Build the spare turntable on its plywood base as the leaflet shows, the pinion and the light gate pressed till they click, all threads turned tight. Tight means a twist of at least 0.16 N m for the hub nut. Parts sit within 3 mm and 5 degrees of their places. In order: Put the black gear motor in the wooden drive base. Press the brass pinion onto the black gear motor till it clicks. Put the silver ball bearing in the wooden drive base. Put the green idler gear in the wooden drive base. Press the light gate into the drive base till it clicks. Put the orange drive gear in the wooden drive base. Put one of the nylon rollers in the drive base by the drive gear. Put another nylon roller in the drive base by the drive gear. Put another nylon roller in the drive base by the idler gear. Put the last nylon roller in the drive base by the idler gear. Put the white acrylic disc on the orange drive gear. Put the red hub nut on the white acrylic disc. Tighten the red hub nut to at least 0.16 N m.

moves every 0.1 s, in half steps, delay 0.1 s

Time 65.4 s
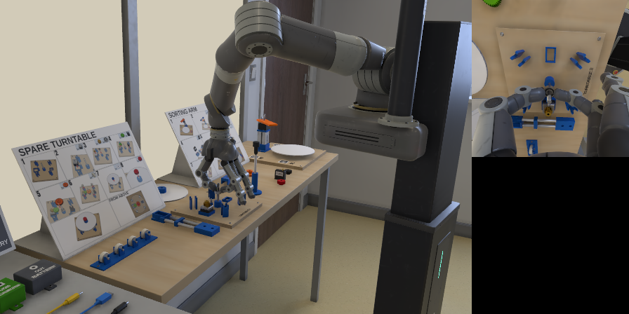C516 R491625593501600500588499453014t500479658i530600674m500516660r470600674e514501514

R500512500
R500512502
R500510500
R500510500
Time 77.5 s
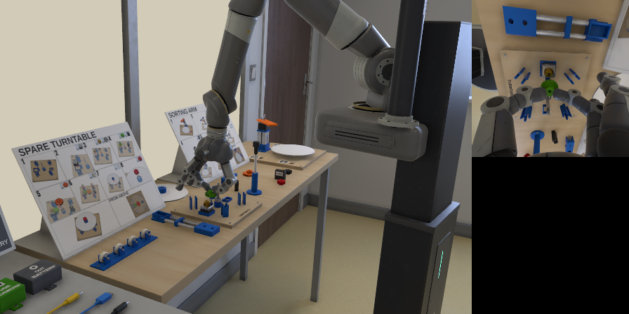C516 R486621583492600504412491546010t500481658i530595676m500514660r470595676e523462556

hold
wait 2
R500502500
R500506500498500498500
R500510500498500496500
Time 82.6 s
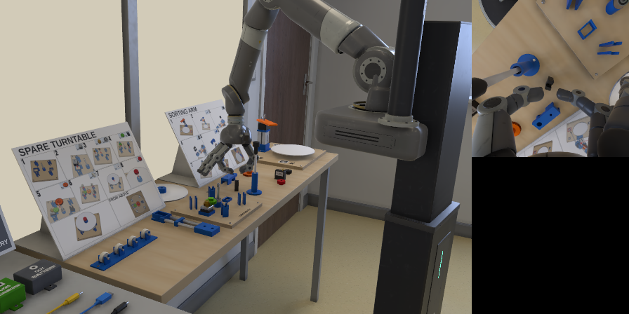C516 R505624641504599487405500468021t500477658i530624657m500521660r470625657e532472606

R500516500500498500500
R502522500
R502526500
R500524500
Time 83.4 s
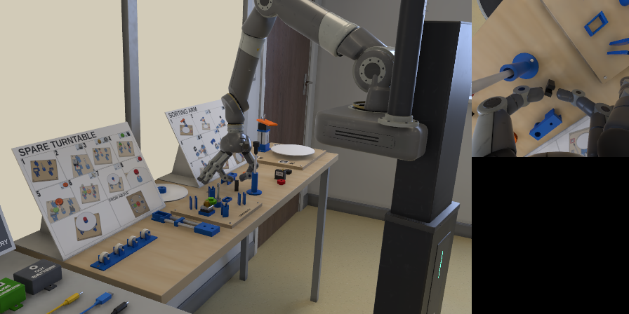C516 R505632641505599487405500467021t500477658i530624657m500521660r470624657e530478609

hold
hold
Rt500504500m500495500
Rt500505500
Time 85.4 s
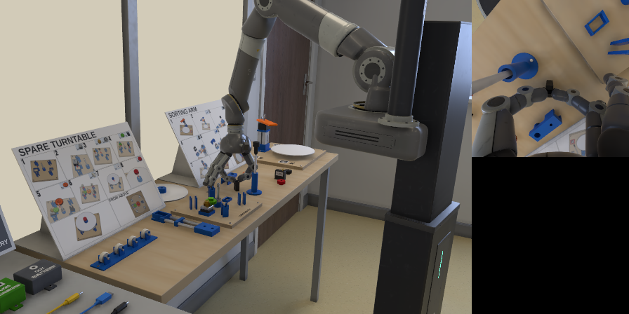C516 R505632641504599487405500467007t500482658i530602672m500512660r470602673e530478609

R500480500i500494503r500497501
R500472500i500494503r500498500
R498464498m500488493r500497501
R494456497t500508495r500496502
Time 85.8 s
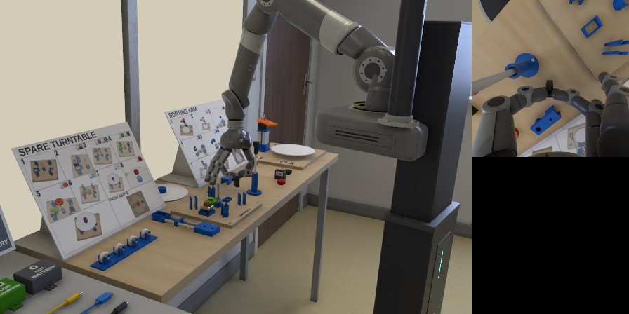C516 R505626641504599487405500467007t500482658i530595676m500512660r470598675e531473607

R481446488
R464442477
R446448451m500487492e487472445
R438462426498504498500e480478436
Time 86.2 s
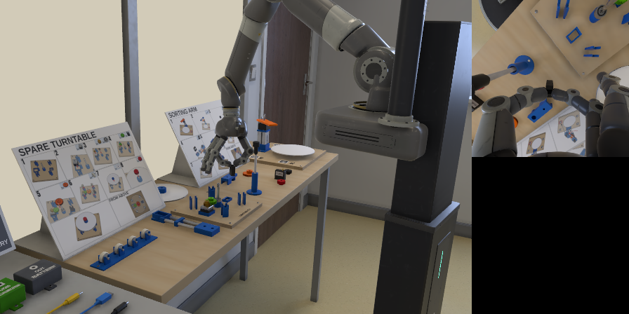C516 R498614635504599487405500468007t500483658i530595676m500512660r470595676e532466598

R458486404500524498500e482480436
R489506395500548500500e489478441
R516522407500568502500e496482455
R528534428500578500500e495492471
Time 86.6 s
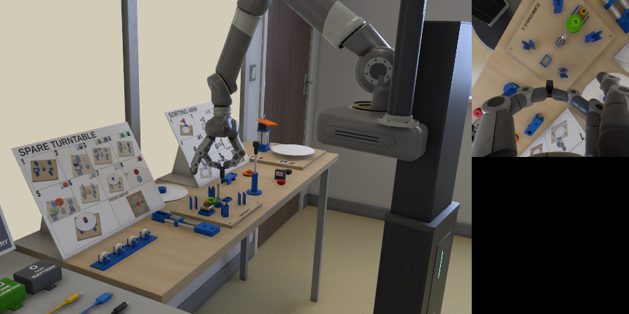C516 R493614616501599487400500493007t500483658i530595676m500512660r470595676e529462588

R524542454500576500500e491506489
R514542475500566500500e490514503
R507530489498538500500e491514509
R502518496498514502500e495510510
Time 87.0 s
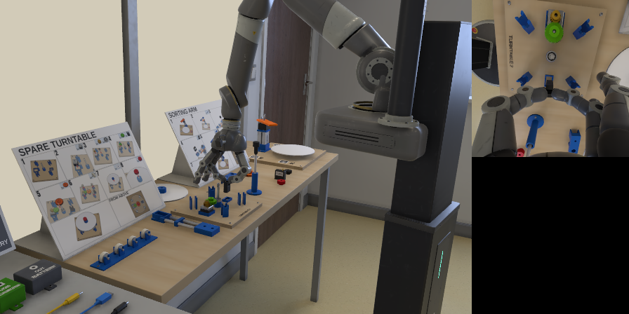C516 R497623606494599488411500546007t500483658i530594676m500512660r470595677e526464584

Re497506506
R500502500
R500500500
hold
hold
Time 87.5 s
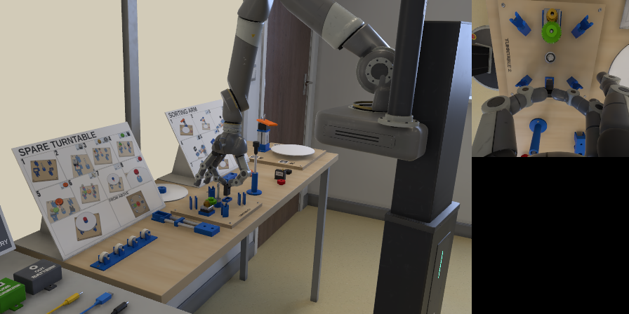C516 R497624606493599488412500547007t500483658i530594676m500512660r470595676e526464585

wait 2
R500502500
R500506502500500498500
R502510502
R500512500
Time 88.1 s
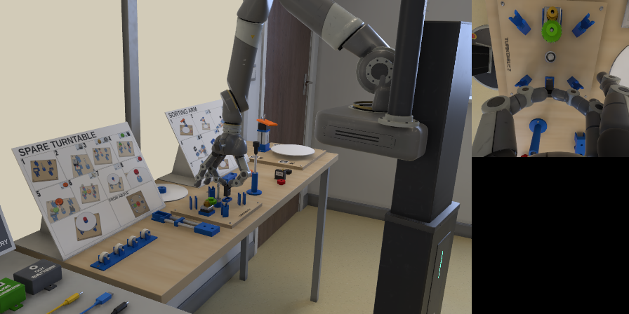C516 R497625607494599488412501547007t500483658i530594676m500512660r470595676e525466585

R500512500
R500510500
R500510500
R500510500
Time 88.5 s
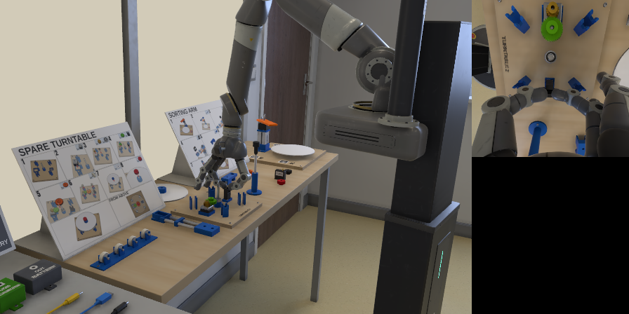C516 R497628607494599488412501547007t500483658i530594676m500512660r470595676e524467586

R500512500
hold
R500500500
hold
hold
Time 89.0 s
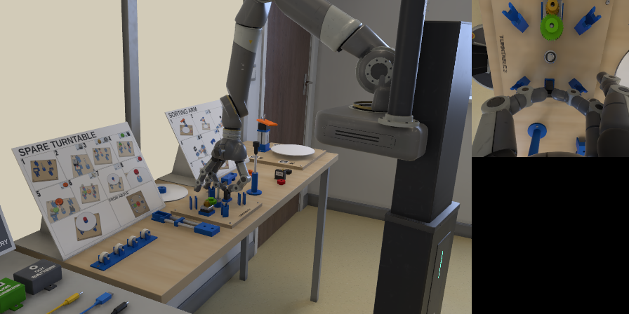C516 R497629607494599488412501547007t500482658i530594676m500512660r470595676e524468587

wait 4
R502508498
R502514498500498500500
R502518498
R500522500
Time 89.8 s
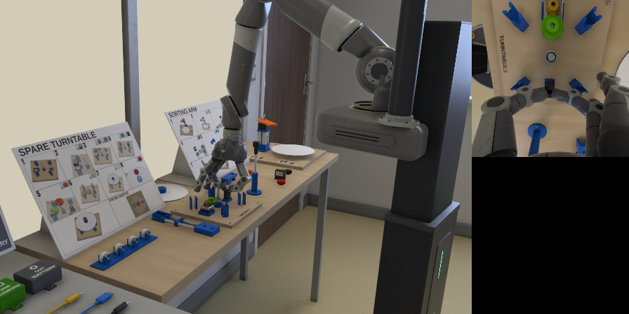C516 R498629607494599488411500546007t500482657i530594676m500513659r470595676e524469588

R500522498
R502524498
hold
hold
R502512498
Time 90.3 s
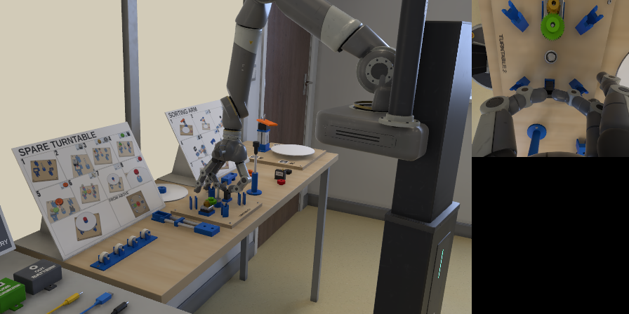C516 R498630607494599488411500546007t500482656i530594676m500513658r470595676e524469588

R502502498
R502496498
R500490498
hold
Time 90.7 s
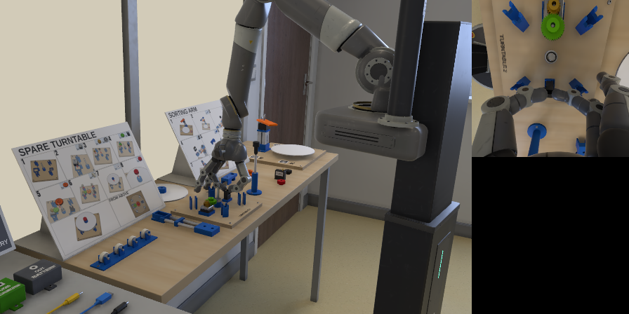C516 R498629607494599488411501546007t500483658i530594676m500513660r470595676e524468587

Rt500508496m500485492
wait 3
R500498498
R500502498
hold
Rt500507496m500488493
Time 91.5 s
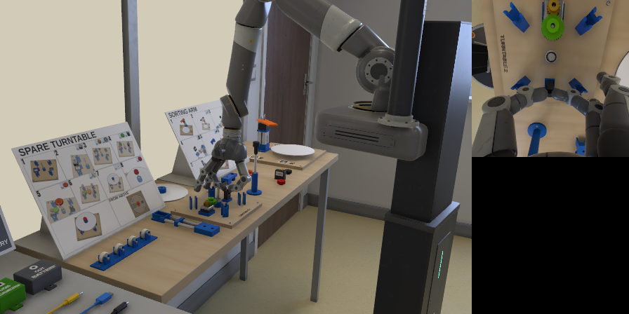C516 R498629607494599488411501546006t500483658i530594676m500512661r470595676e524468587

Rt500502499m500496498
Rt500499500m500501500
Rt500498500m500502500
Rt500496500m500504500
Rt500496500m500504500
Rt500498500i500507497m500504500r500507497
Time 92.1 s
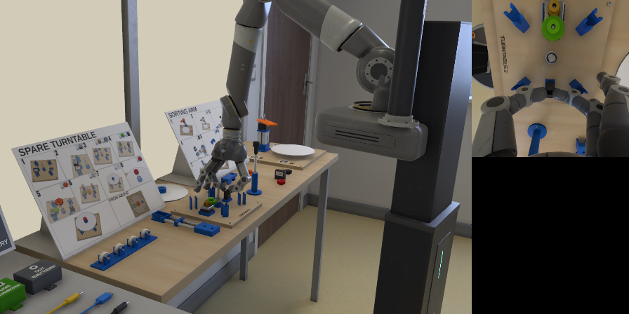C516 R498629606494599488411501546011t500481658i530594676m500515661r470595676e524468587

Ri500509496m500504500r500509496
Rr500507496
hold
Ri500501499
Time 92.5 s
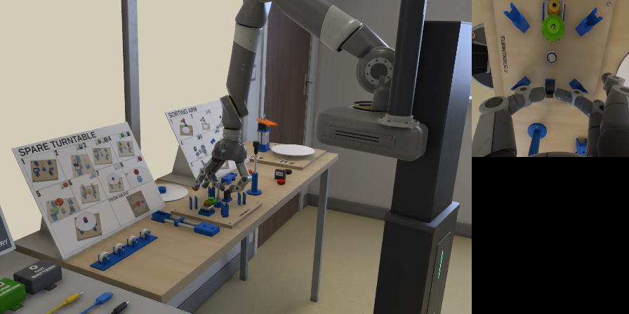C516 R498629606494599488411501546016t500479658i530603672m500519661r470602673e524468587

hold
R502498502
R502494502m500499500
R500490500i500507496r500507496
R500482498t500501500i500513492r500513492
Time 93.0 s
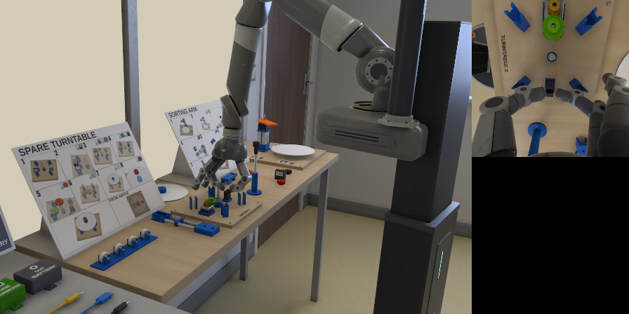C516 R498628607494599488411501546017t500479658i530603672m500519661r470603672e524468587

R500474500500502500500t500496500i500516489m500504500r500515490
R499464508500510500500t500492499i500513491m500508499r500513490
R500458518502522498500i500509493r500509493
R503454538502538496500t500495500i500505496r500506495
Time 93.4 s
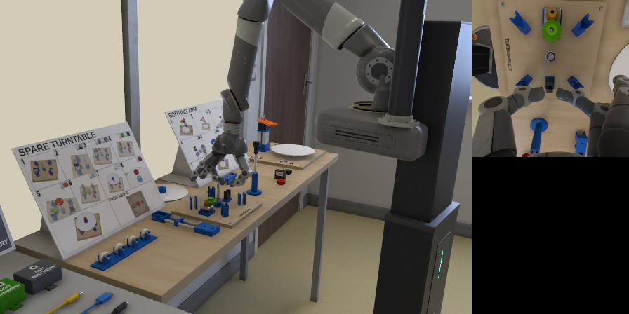C516 R498622608494599488414500551025t500475658i530621660m500523660r470620661e527462583

R505454559504552496500i500502498
R506460585504564496500i500503497
R509468603505570494500r500501499e483514486
R512482614505574492500
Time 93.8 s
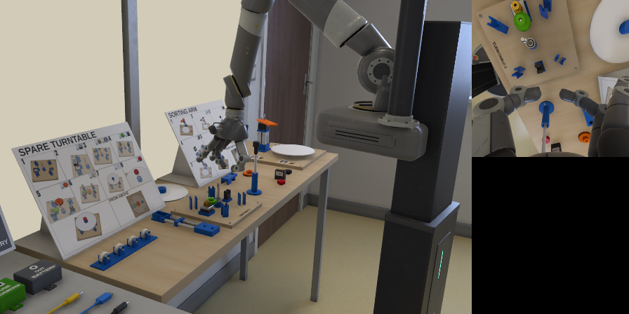C516 R499612623493600494443501582032t500471658i530622659m500526660r470624658e527461579

R518496614503576492500i500504496
R524508615503572492500
R530518615503568494500
R532524613503560494500
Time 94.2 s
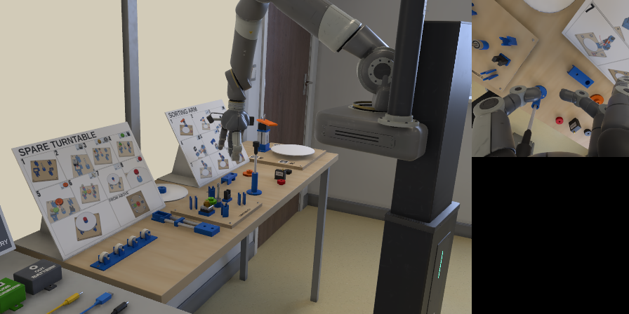C516 R502611645497600499490501600032t500471658i530622659m500526660r470624657e521469582

R536526612500550496500
R540526610500532498500e498562570
R545526606502514500500e508556573
R542528590502504500500e516548570
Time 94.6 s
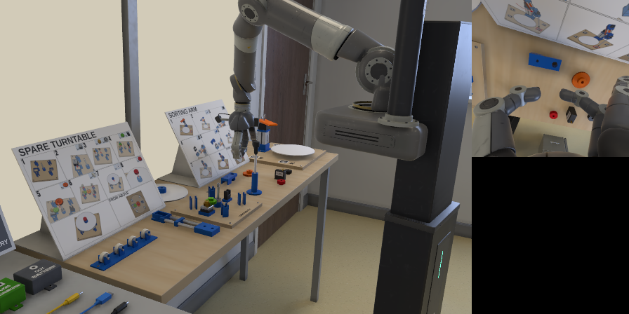C516 R511618673500600499529501596032t500471658i530622659m500526660r470624657e519487600

R538530574
R526534550
R515536531
R509530515
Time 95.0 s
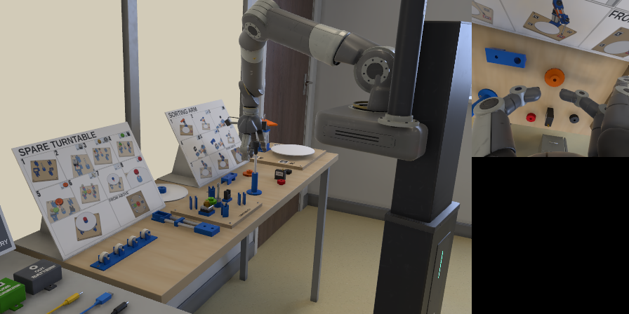C516 R518624687500600499530501595032t500471658i530622659m500526660r470624657e521494610

R503520506
hold
hold
hold
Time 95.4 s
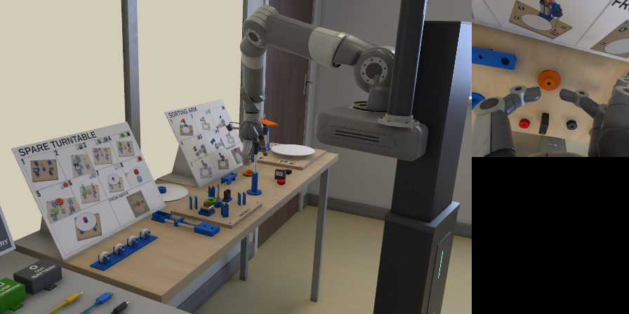C516 R519629689500600499530501595032t500471658i530622659m500526660r470624657e522498612

hold
hold
R500508500
R498516498
R498524498
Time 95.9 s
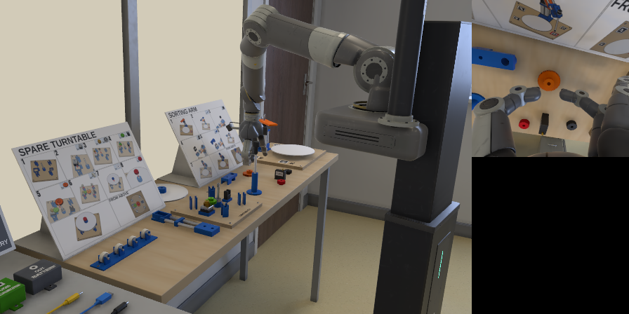C516 R519629689500600500530500595032t500471658i530622659m500526660r470624657e522498612

R498526500
R500524500
R502520500
R500514498
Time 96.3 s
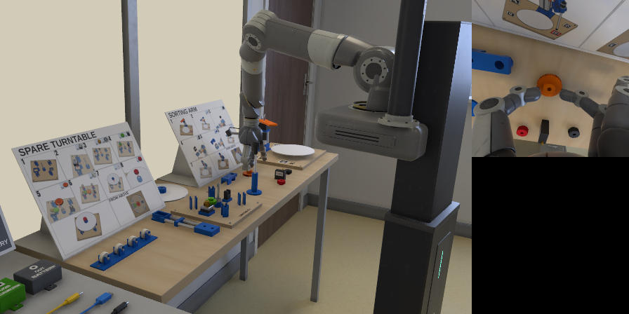C516 R518634689500600499530500595032t500471658i530622659m500526660r470624657e522502614

R500510498
R500504500
hold
Rt500504500i500503498m500496500
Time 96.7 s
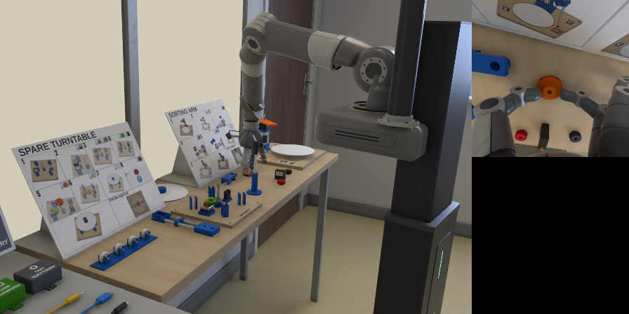C516 R519637689500600500530500595032t500471658i530622659m500526660r470624657e522503614

Rt500505500m500495500
Rt500505500
Rt500504500m500495500
Rm500495500
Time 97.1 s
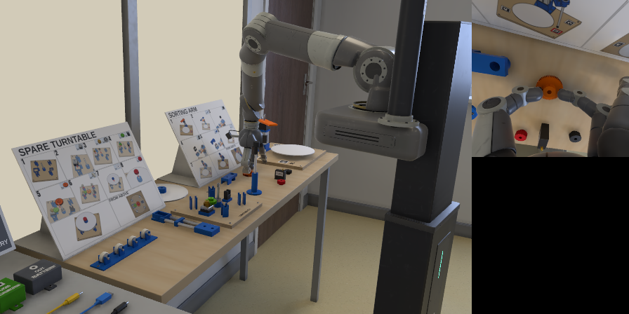C516 R519637689500600500530500595023t500476658i530624657m500522660r470624657e522503614

Rt500503500m500495500
Rt500503499m500495500
Rt500499499m500499499
Rt500501498i500498502m500496498r500498502
Rt500502498i500494505m500496497r500493506
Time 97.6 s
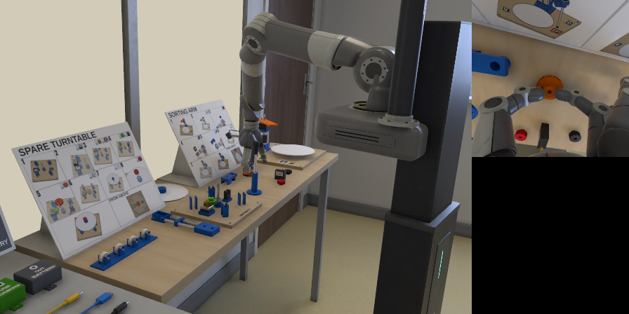C516 R519637689500600500530500595017t500477658i530624657m500517660r470624657e522503614

Rt500503499i500493506m500496498
Ri500492506m500496499r500493505
Ri500492506m500495499r500494505
Rt500504499i500492506m500494498r500492505
